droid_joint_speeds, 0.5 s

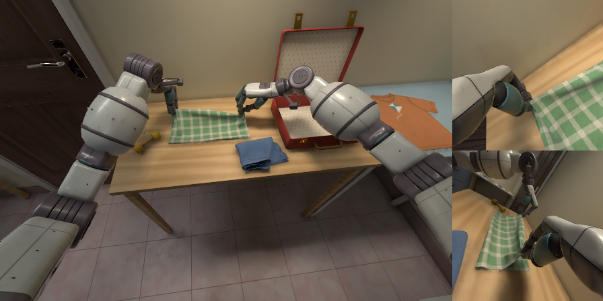R joints 71 42 -46 85 102 -53 -55, 799 -144 60, 13 36 -92, 33 86 38, 0, tips 17 62 148, 31 65 154, 5 67 154. L joints 67 22 -30 93 25 -88 26, 833 153 64, -10 1 -100, -99 5 10, 0, tips 20 -51 154, 30 -64 155, 6 -56 152. Torso joints 435. Base. Head -6 54. Camera 210 -8 599, 59 -6 -81, -10 -99 0

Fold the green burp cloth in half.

[0.03, -0.05, -0.03, -0.10, -0.02, -0.06, -0.06, 1.00, 0.000, 0.000, 0.000, 0.000, 0.000, 0.000, 0.000, 0.000, 0.000, 0.04, -0.04, -0.01, -0.15, 0.02, 0.02, -0.05, 1.00, 0.000, 0.000, 0.000, 0.000, 0.000, 0.000, 0.000, 0.000, 0.000, 0.000, 0.000, 0.000, 0.000, 0.00, 0.00]
